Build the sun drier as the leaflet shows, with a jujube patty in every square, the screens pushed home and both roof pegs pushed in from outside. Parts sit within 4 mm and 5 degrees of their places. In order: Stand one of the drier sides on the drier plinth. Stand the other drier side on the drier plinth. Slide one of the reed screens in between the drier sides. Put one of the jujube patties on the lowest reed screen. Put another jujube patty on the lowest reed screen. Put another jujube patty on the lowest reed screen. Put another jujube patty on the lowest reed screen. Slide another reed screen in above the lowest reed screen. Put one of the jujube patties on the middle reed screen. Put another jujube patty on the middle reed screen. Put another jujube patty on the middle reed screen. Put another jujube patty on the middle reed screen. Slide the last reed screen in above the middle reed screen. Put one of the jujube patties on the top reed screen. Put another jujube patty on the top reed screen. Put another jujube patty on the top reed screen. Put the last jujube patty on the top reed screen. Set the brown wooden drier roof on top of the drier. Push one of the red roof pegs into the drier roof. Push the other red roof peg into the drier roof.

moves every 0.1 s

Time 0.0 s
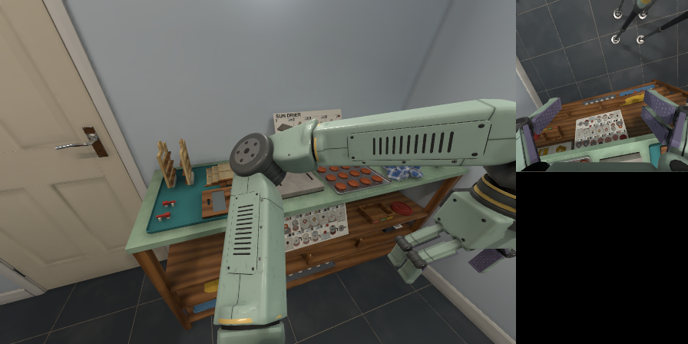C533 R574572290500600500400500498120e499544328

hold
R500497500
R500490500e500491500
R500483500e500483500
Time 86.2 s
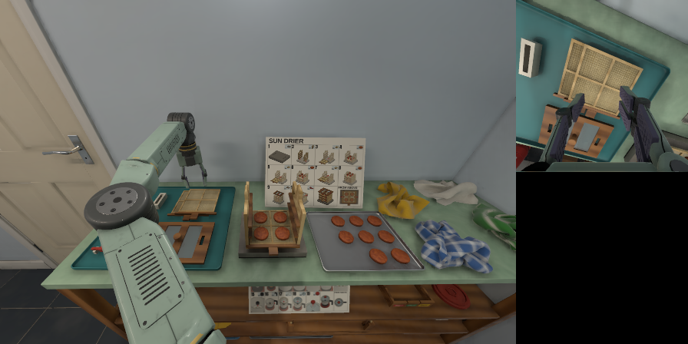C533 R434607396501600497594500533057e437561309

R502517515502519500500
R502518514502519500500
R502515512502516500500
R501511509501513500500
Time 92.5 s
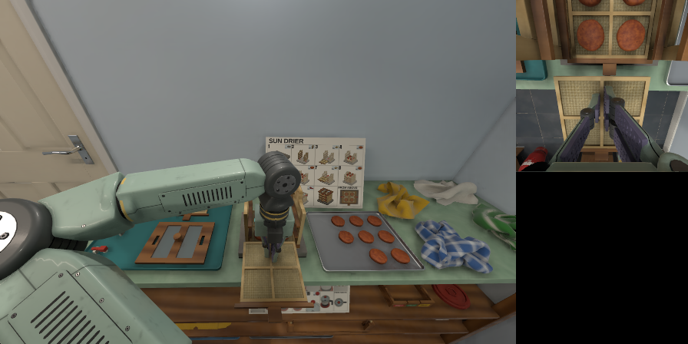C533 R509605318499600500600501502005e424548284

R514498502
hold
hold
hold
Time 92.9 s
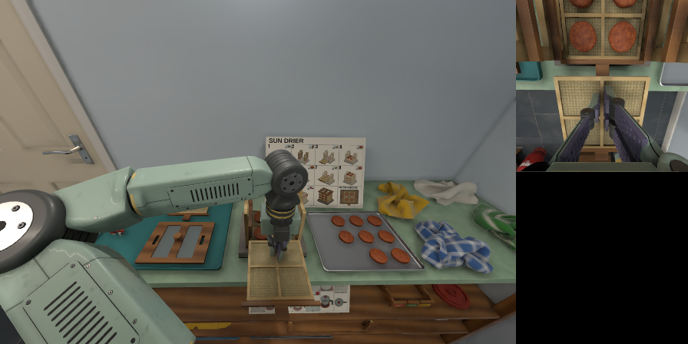C533 R511605319500600500600500502005e426547288

hold
R500501507
R500501514
R500500518
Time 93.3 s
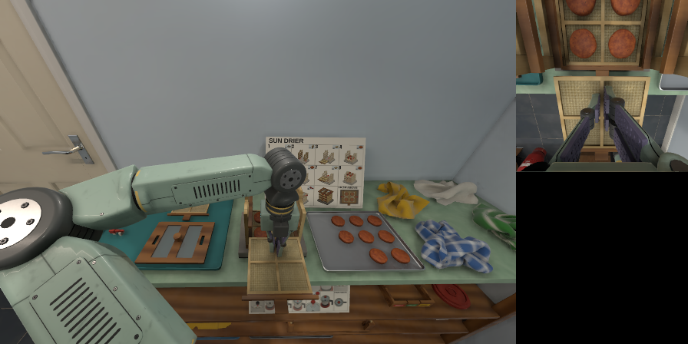C533 R511605322500600500600500502005e427548289

R500500520
R500500527
R500500534501500499500
R499500540
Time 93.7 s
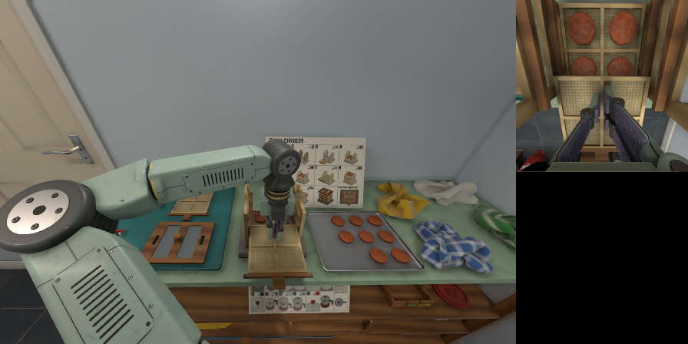C533 R510605335500600500600500502005e429548294

R499500543
R500499542
R500500540
R500501534
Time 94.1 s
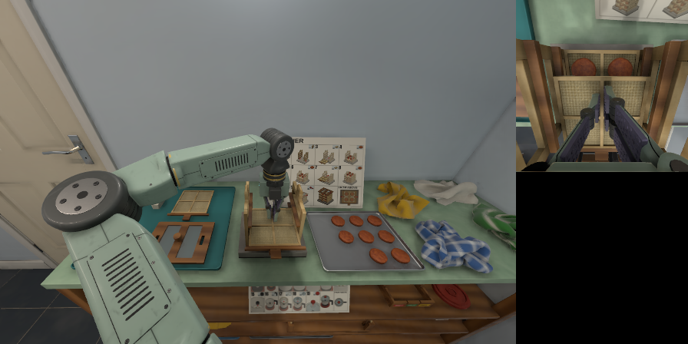C533 R510605353500600500600500502005e435550301

R499502527
R500501519
R500500513
R500500508
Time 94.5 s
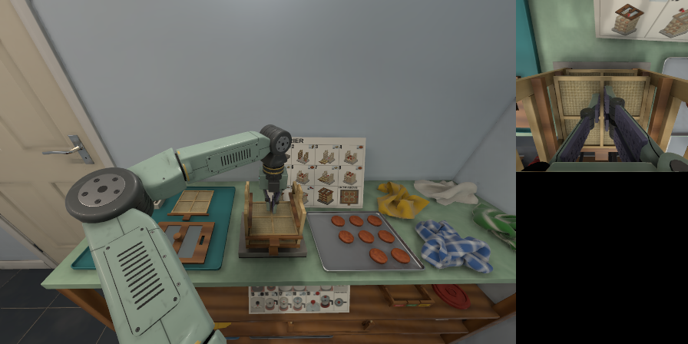C533 R510606361500600500600500502005e438551306

R500500505
hold
R500500501
hold
hold
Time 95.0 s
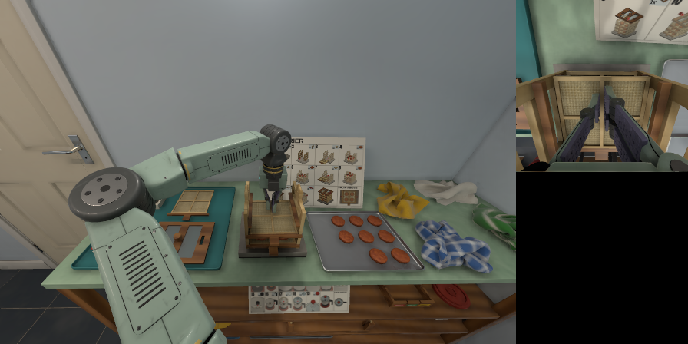C533 R510606362500600500600500502005e438551306

R500499500500500500540
R500499500500500500540
R500498500500500500540
R500498500500500500540
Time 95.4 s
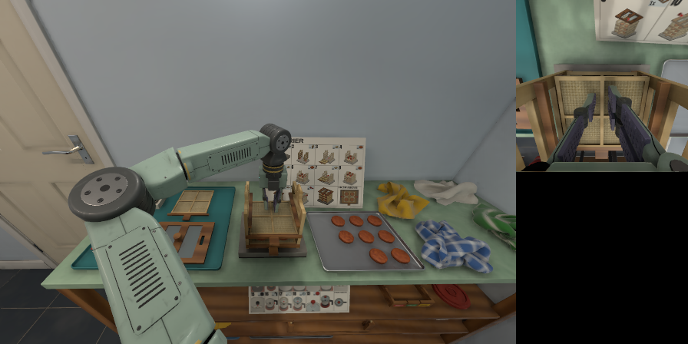C533 R510605362500600500600500502024e438551306

R500498500500500500537
R500497500
R500489500
R500478500
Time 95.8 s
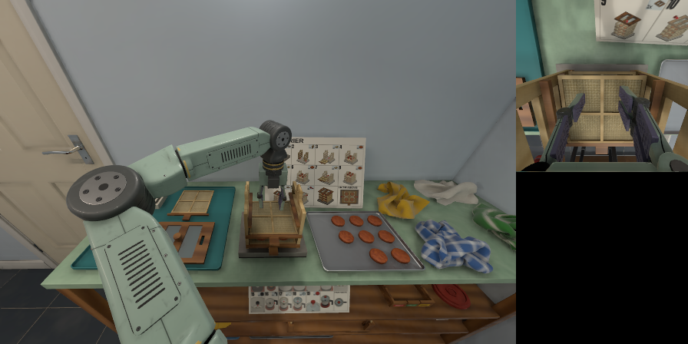C533 R510602362500600500600500502057e439550306

R500464500
R500455500e508483498
R501449500e510481498
R500450500e512480498
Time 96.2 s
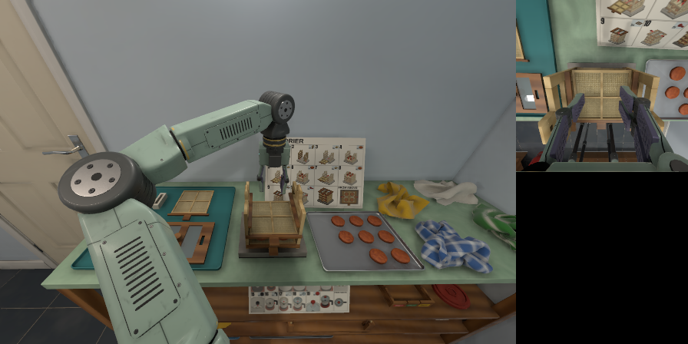C533 R510585362501600500600499502057e442543305

R500457500
R500467500
R500483500
R500494500
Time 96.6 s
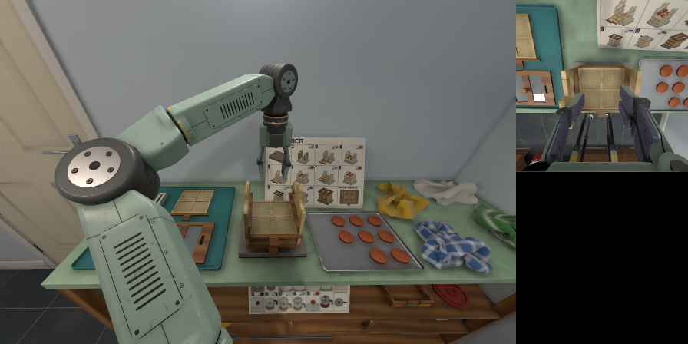C533 R510570361501600500600499502057e446537304

R500500500
hold
B499499500
B493495500
B483487500
B471478500
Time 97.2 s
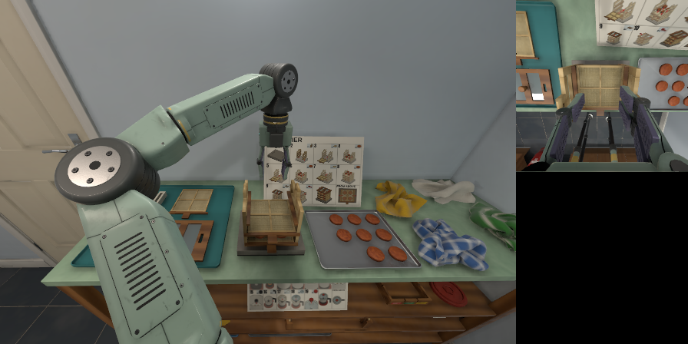C533 R510571361501600500600499502057e447537302

B461470500
B454466499
B453466499
B455467500
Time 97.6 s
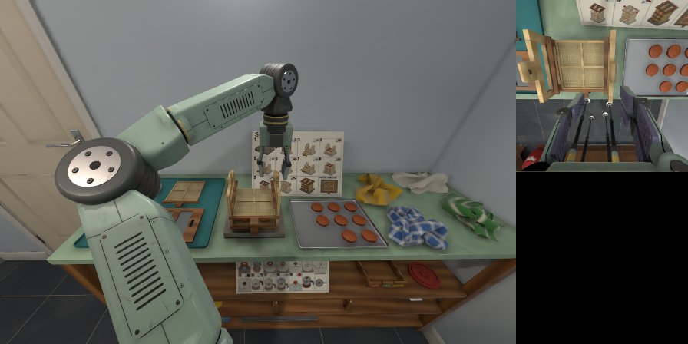C533 R510570361500600500600500502057e446537304

B461470500
B471478500
B482486500
hold
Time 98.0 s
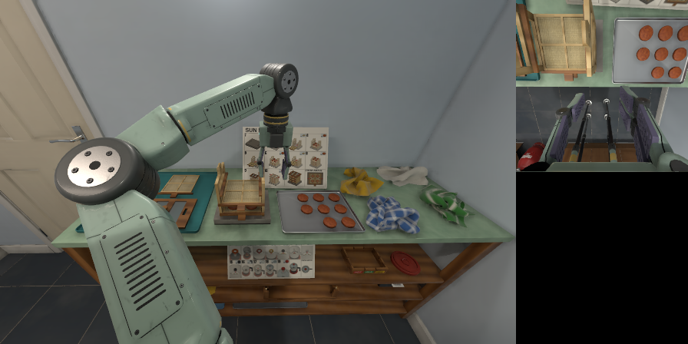C533 R510570362500600500600500502057e445537304

hold
hold
hold
hold
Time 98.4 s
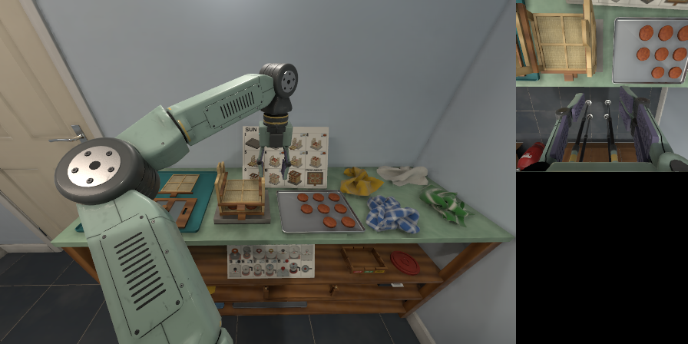C533 R510570361500600500600500502057e446537304

hold
hold
R512510501
R526520502
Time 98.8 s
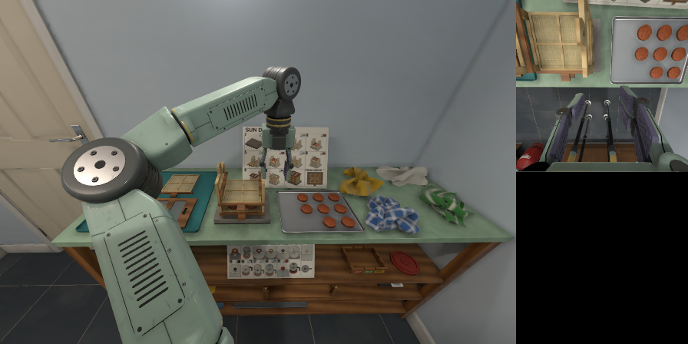C533 R514573362500600500600500502057e446537305

R536528503
R540531503499500500500
R542532502498500500500e523523530
R543534502497500500500e526528532
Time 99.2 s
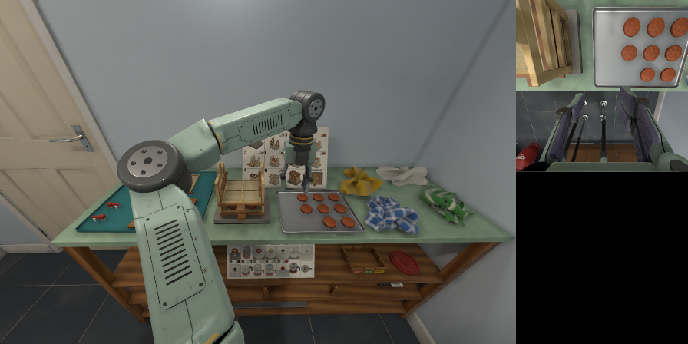C533 R531587363500600498600500502057e455542315

R543534503497500499500e528522527
R541532503497500499500
R543533502497500499500
R543533503497500500500
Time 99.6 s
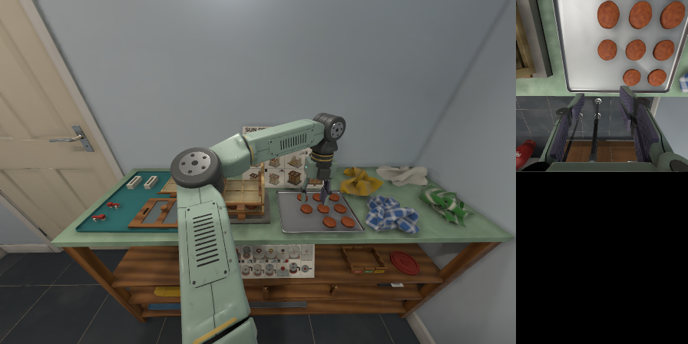C533 R549601364500600492600500502057e468551326

R542533503498500500500
R540531503498500500500
R536528502498500499500
R528521502498500499500e523508506
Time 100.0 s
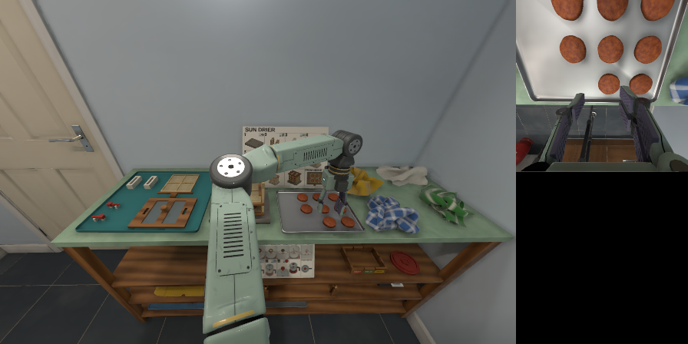C533 R566614365500599488600501502057e484558332

R515512502
hold
hold
hold
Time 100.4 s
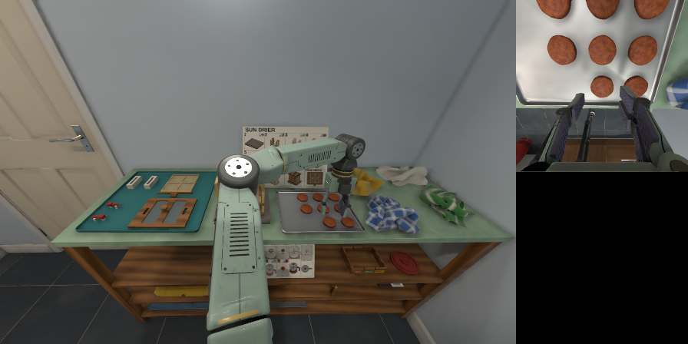C533 R568616366500599488600500502057e487559333

hold
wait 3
R499500500
hold
hold
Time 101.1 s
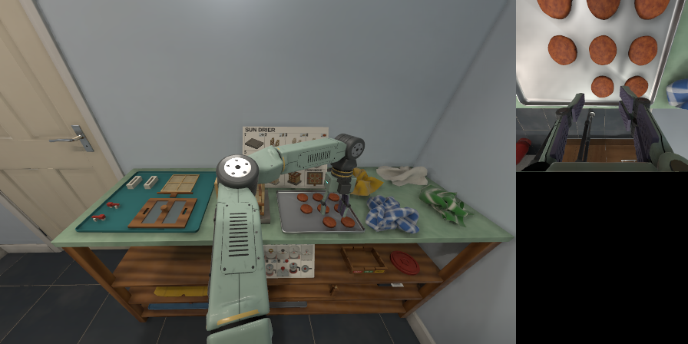C533 R568616366500599488600500502057e487558333

hold
R501513501
R501526501
R500528500500501500500
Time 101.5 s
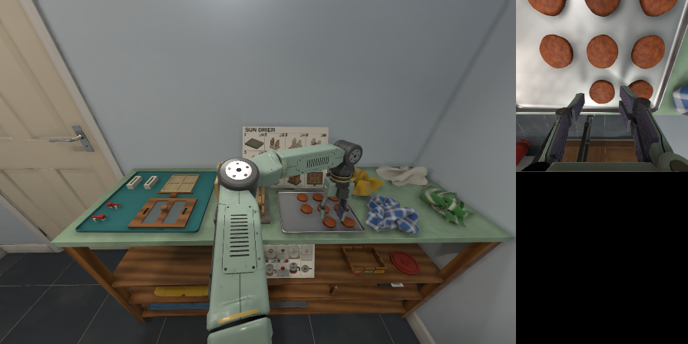C533 R568623366500599488600500502057e487561334

R500521499
R500510500
R500504500
hold
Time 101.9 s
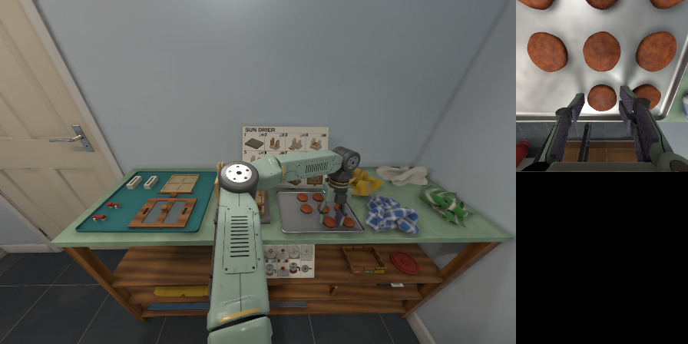C533 R568627366500599488600500501057e487564334

hold
R500499500500500500488
hold
hold
hold
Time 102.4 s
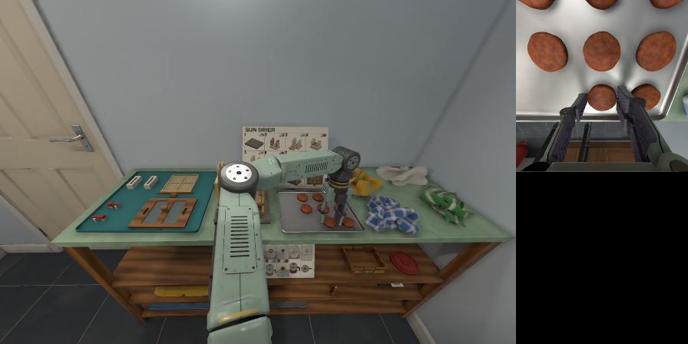C533 R568627366500599488600500501049e487564334

R500499500
R500488500500502500500
R498475501500506500500
R488466504500512500500
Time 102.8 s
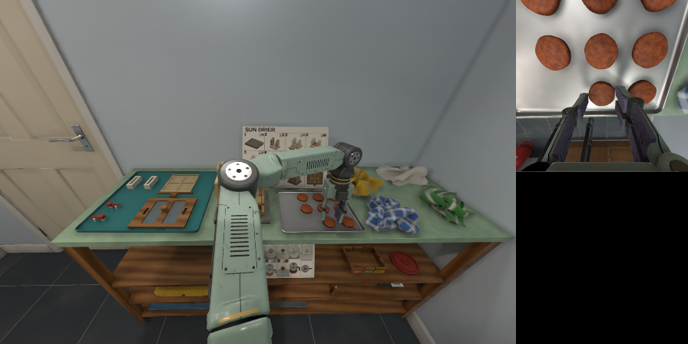C533 R568623366500599488600500499045e487561333

R477465507500516500500
R475474508500514500500
R486486505
R497498501500502500500
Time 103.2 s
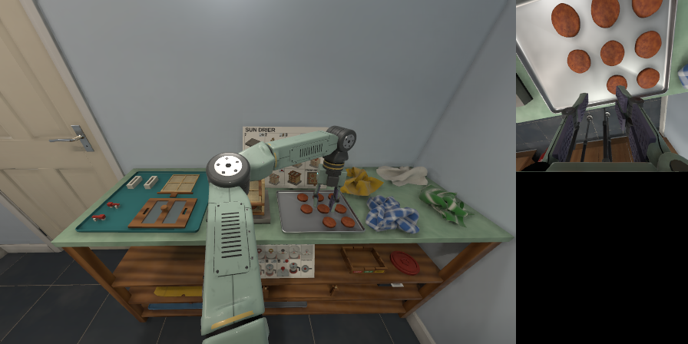C533 R560610369498599488598500479045e482556332

R501501500
hold
R500500500500500500512
R508508497500499500500
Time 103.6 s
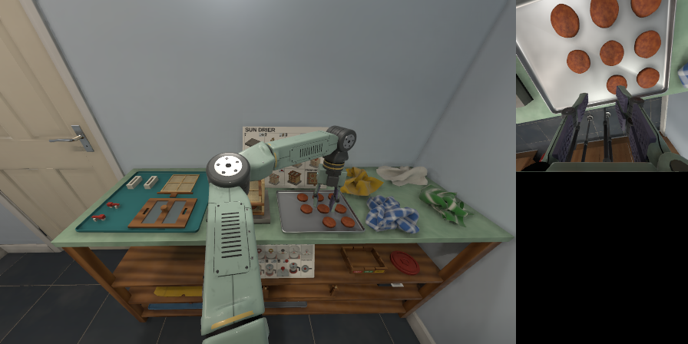C533 R560611369498599488598500479048e482557332

R518518494500497500500
R521527493500496500500
R516531495500496500500
R509528497500498500500
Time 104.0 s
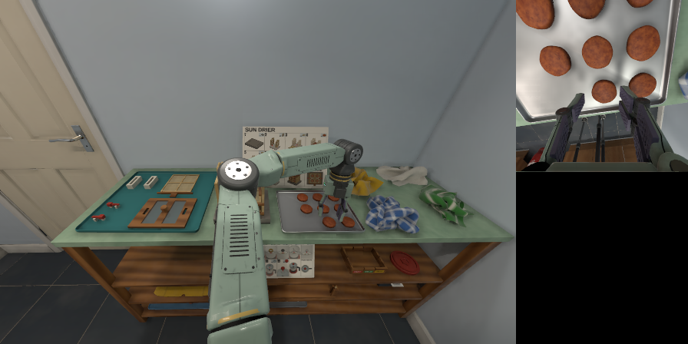C533 R567622366498599488599500484057e487561334

R504523498
R501513499
hold
hold
